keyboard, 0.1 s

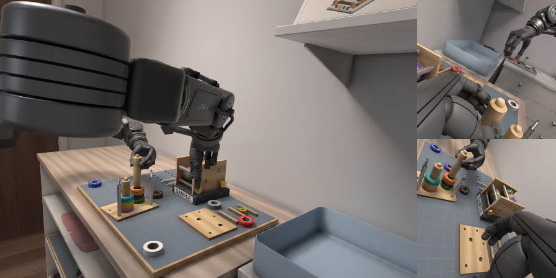R -14 211 592, 0 100 0, -8 0 100, 53, tips 12 6 105, 20 72 105, 6 72 105, -8 34 55, -18 33 50. L -203 254 817, -18 42 -89, -98 2 21, 19, tips 12 -23 104, 20 -55 105, 5 -55 106, -8 -36 47, -18 -35 42. Base. Camera 401, 1 20 98, 100 -6 0

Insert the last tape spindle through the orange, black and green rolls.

L> f4 x15
